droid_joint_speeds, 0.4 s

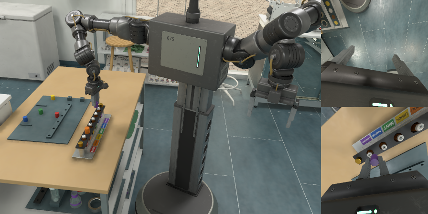R joints 82 91 -120 140 -63 -28 -143, 204 -459 135, 1 0 -100, 100 8 1, 23. L joints -21 137 25 110 -69 39 137, 436 436 480, 0 0 -100, 0 100 0, 110. Torso joints 852. Base. Camera 1307 474 990, -77 -37 -52, -46 89 4

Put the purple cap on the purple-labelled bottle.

[-0.07, 0.04, -0.04, 0.05, 0.09, -0.10, -0.28, 0.87, 0.00, 0.00, 0.00, 0.00, 0.00, 0.00, 0.00, 0.00, 0.000, 0.000, 0.000, 0.000]
